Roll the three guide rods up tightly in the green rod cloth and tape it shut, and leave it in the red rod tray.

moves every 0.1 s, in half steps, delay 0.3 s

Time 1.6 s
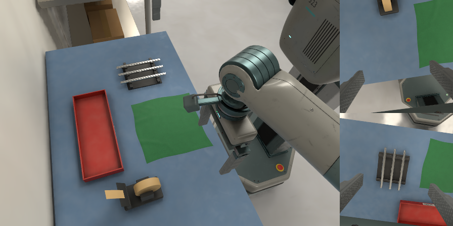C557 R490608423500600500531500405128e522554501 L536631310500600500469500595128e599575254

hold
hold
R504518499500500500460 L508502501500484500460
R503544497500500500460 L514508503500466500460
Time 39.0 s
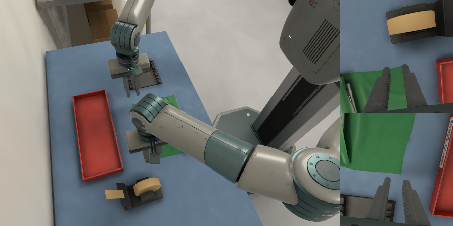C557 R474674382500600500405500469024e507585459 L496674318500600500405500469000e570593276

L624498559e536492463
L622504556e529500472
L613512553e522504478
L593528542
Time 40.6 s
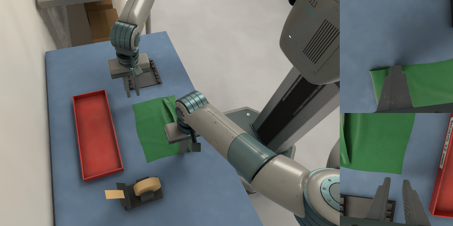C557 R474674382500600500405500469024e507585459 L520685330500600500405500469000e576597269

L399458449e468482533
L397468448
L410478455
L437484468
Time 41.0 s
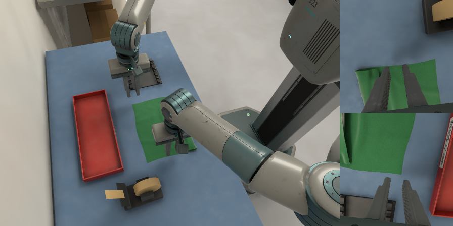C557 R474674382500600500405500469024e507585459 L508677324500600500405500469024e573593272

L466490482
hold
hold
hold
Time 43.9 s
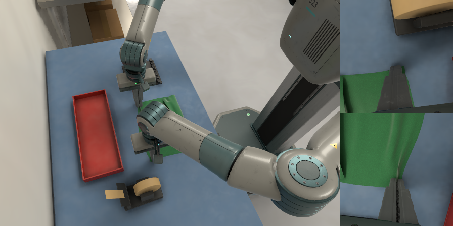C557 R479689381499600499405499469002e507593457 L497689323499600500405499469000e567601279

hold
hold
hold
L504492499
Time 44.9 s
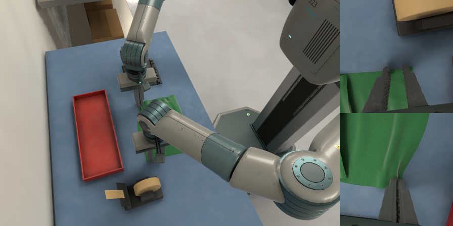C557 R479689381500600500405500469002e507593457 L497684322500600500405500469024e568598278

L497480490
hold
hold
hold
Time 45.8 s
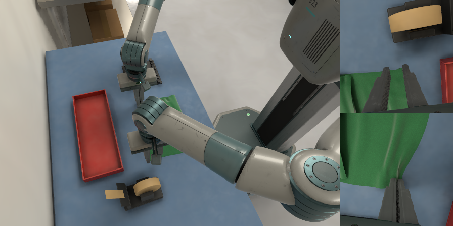C557 R479689381500600500405500469002e507593457 L496678320500600500405500469024e568595278

L502538507
R503506503502500501500 L501528503
L502522501
L499516502
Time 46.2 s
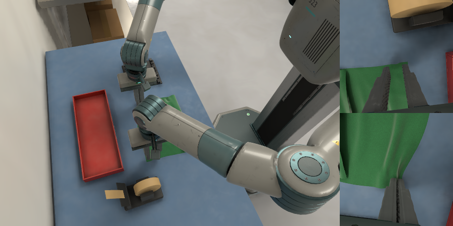C557 R479689381500600499405500469002e507593457 L495685324500600500405500469024e566599281

L500514500
hold
L502506501500500500496
R503506503 L504506501
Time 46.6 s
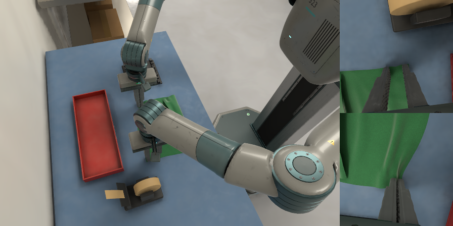C557 R479689381499600500405499469002e507593457 L495689324500600500405500469024e566600281

L506506502500500500496
L508506503
L508506503500500500496
L508506503
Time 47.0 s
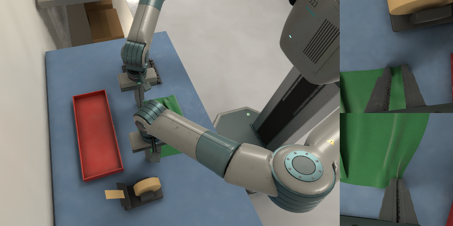C557 R480689381499600500405499469002e507593457 L495689324500600500405500469017e566600281

L508506503500500500497
L510506501
L510506501500500500497
L510506501
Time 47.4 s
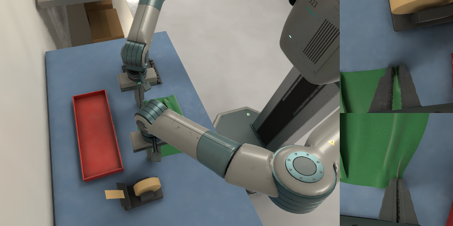C557 R480689381499600500405499469002e507593457 L496689325499600500405500469009e566600281

L508506501
L510506501
hold
hold
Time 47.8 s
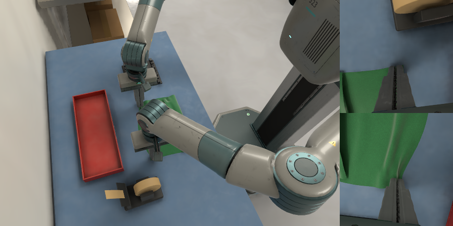C557 R480689381499600500405499469002e507593457 L496689325499600500405499469003e567600280

hold
hold
hold
hold
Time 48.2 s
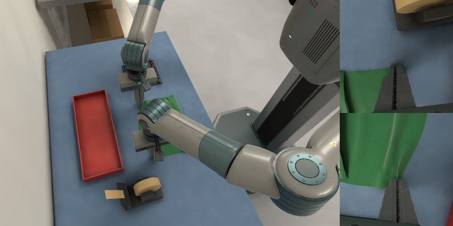C557 R480689381499600500405499469002e507593457 L497689325499600500405499469003e567600280

R509484505499500502500 L512486502498500499500
R515462507499500504500 L520464505497500503500
R528430512497500508500 L531432508497500508495
R542404514496500511500e504430539 L544406515496500511500
R559398518496500513500 L559396520496500513500
R570402524496500513500 L571402522495500515500
R583418528496500513500 L584418526496500513500
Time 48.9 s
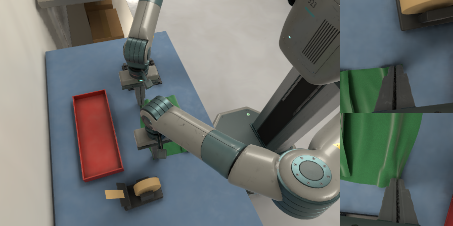C557 R482683382497600499405497469002e507587462 L500683326497600499405497469002e570595276

R593434531496500513500 L593434530496500513500
R605452533496500513500 L605452533496500513500
R610470535496500513500e511466531 L610468535495500515500e531476472
R614490537497500516500 L614490537495500515500e524486479
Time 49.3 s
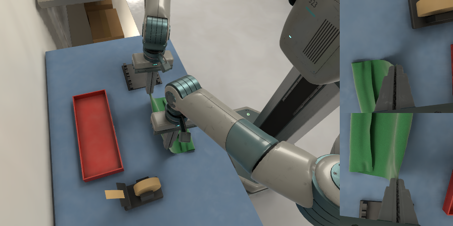C557 R493668385488599496406488469002e509575470 L511668329488599496406487469002e576586269

R612510536497500516500 L614510537495500515500
R609532535495500515500 L609532535496500513500
R599552531495500515500 L599550531496500513500
R587570530496500513500 L588568528496500513500
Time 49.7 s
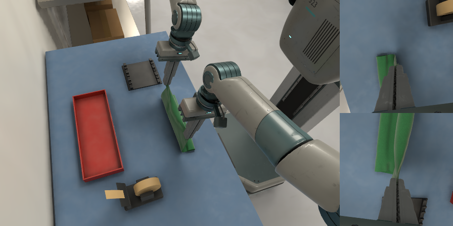C557 R510663391479598493407478470002e510571475 L528663335479598493407478470002e581583265

R573578523496500513500 L572578524496500513500
R556576517497500509500e488572466 L555578519496500511500
R540568512497500508500e491564471 L540570513
R532554511 L532554511
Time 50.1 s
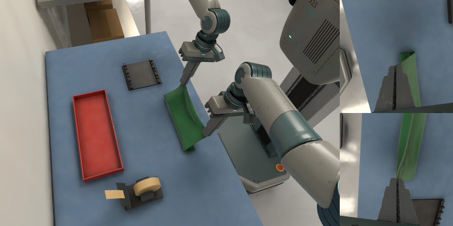C557 R525672396471595491409470471002e508579472 L543671340471595490409470471002e579591266

R530542510 L531540508
R528530510 L528530510
R525524508500500500510 L527524509500500500510
R519516506 L519516506
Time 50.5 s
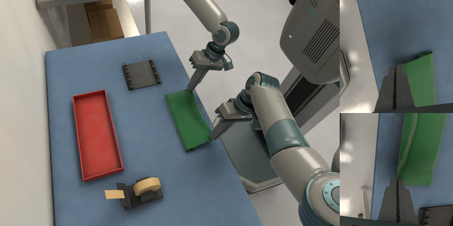C557 R532682398467594490411466471002e507588467 L550683342468594489411466471002e578601268

hold
hold
hold
hold
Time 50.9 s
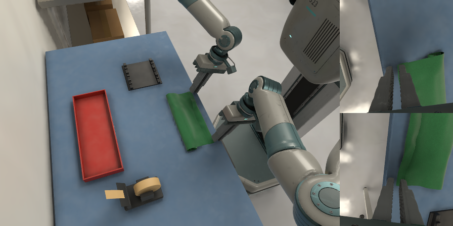C557 R535686399467594490411466471012e507592466 L554686343468594489411466471012e578604268

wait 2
R519498506503500491500 L517498506503500491500
R534494512505500480500 L532494511506500481500e501480496
R538474513507500473500 L538474513509500473500
R528448512508500471518e504434531 L531452508509498473518
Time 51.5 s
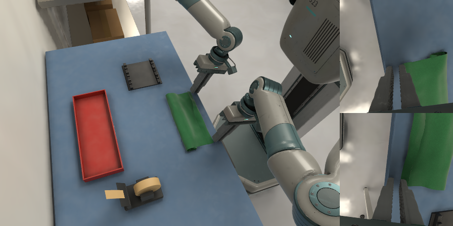C557 R535687399467594490411466471012e507592466 L554687343468594489411466471012e578604268

R501422517509500473500e510414552 L514428496510484476500
R471406528508500477500e519404574 L496416480510466482500
R443404544506500483500 L485420463511442487500
R423406558505500485500 L476428452510424491500
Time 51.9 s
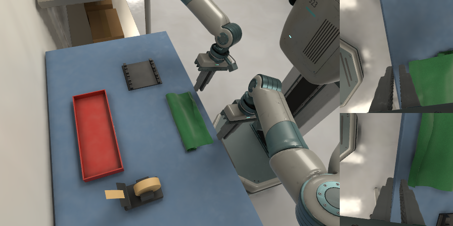C557 R540682401481598494407480470030e507584470 L559682345480598493407479469026e579597267

R412412567504500487500 L474438445508412494500
R409414570504500489500 L471440442508408496500e545468467
R406414572504500489500 L472442440508406496500e544470470
R409418568504500489500 L470442439508406496500e543468472
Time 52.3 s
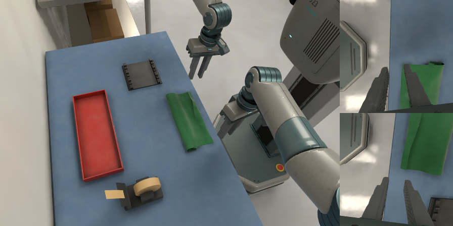C557 R531667408490600497405490469030e512571488 L556670339490599495420489441030e585589261

R423428560503500491500 L472442438508406496500e543472474
R442444548503500492500 L470442439508406496500e539474477
R464464530 L467446440508406496500e537478479
L463452441506406496500e525478487
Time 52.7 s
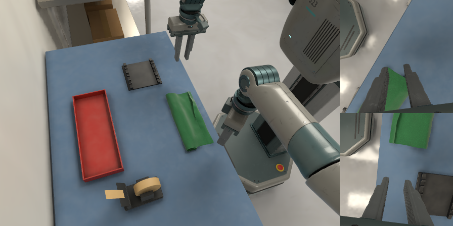C557 R516654419497600499405497469030e519566504 L551661329495600495460494408030e593584256

L458460443504406495500
L450464447501406496500
L441472450499406496500
L436478453497406495500
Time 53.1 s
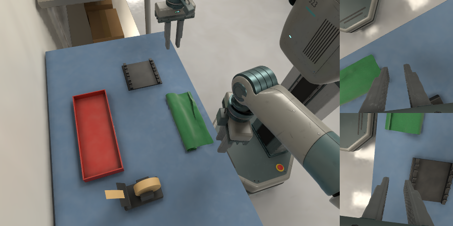C557 R510648424500600500405500469030e521565507 L546653320499600498512498401030e598580253

L429486455496406494500
L424492457496406492500
L421494458496408492500e456494530
L419496458496408494500e456492531
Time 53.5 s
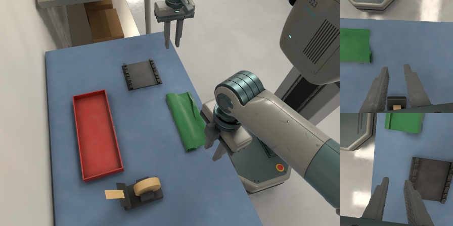C557 R510648424500600500405500469030e521565507 L536649311503600499560497420030e596579255

L419494458494408494500
L420494456494406494500
L419494458494406494500
L423496459494408494500
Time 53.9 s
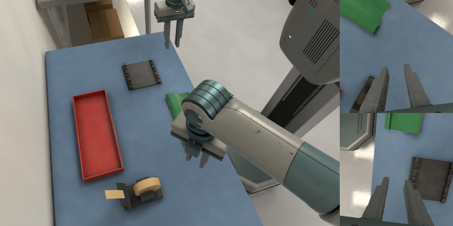C557 R510648424500600500405500469030e521565507 L523648305508600500592492460030e589578259

L432496464496420494500
L444496471497434497500
L467498480496458499500
L484498490
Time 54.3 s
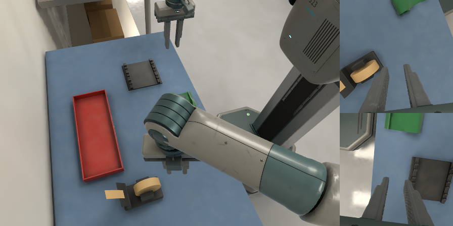C557 R510649424500600500405500469030e521565507 L510647298512599503599487511030e581578266

hold
hold
hold
hold
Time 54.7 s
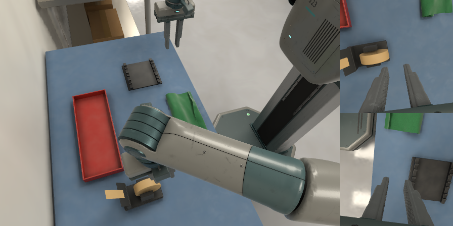C557 R510649424500600500405500469030e521565507 L504647295513599505593486534030e578578268

B503500500
L502498501 B510500500
B522500500
B533500499
B542500499
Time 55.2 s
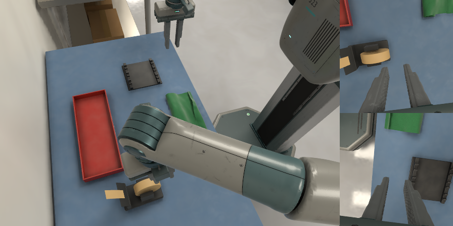C557 R509648424500600500405500469030e520565506 L504647294513599504593487535030e577578268

B547500499
B548500500
B546500499
B541500499
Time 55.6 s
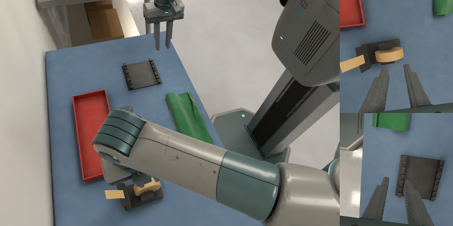C557 R495649420500600500405500469030e505565502 L490647290513599504593487534030e561578263

B533500499
B523500500
B512500500
hold
